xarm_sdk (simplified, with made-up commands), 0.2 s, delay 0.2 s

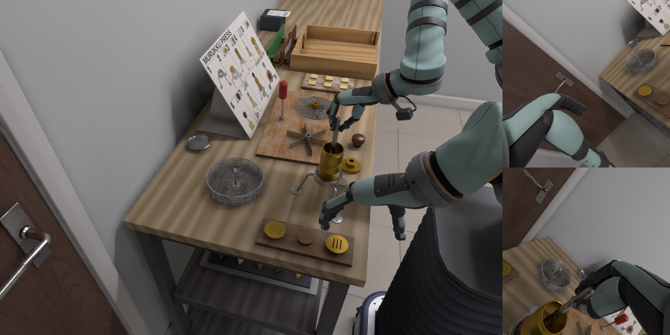R 440 -82 241, 22 -2 -97, 97 -8 22, 3, tips 13 30 104, 21 47 106, 5 44 105. L 381 261 319, 0 0 -100, -100 0 0, 81, tips 13 10 103, 18 -89 104, 3 -90 105. Base. Camera 440 589 709, 22 -70 -68, -96 -28 -2
right.set_servo_cartesian([440.4, -82.3, 240.8, 167.0, 0.0, 85.4])
right.set_gripper_position(27)
right.move_thumb(13.3, 30.5, 104.3)
right.move_index(20.8, 47.0, 105.9)
right.move_middle(4.8, 44.2, 104.6)
left.set_servo_cartesian([380.9, 260.7, 319.2, -180.0, -0.1, -89.9])
left.set_gripper_position(850)
left.move_thumb(12.7, 10.3, 103.3)
left.move_index(17.8, -89.0, 104.3)
left.move_middle(3.4, -89.5, 105.2)
base.move(0.0, 0.0, 0.0)

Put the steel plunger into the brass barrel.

right.set_servo_cartesian([439.8, -83.3, 202.1, 167.1, 0.0, 85.5])
right.set_gripper_position(0)
right.move_thumb(15.4, 41.9, 100.2)
right.move_index(17.9, 36.5, 101.9)
right.move_middle(4.8, 41.6, 103.3)
left.set_servo_cartesian([380.8, 260.5, 319.3, -179.9, -0.1, -89.9])
base.move(-0.1, -0.1, 0.0)
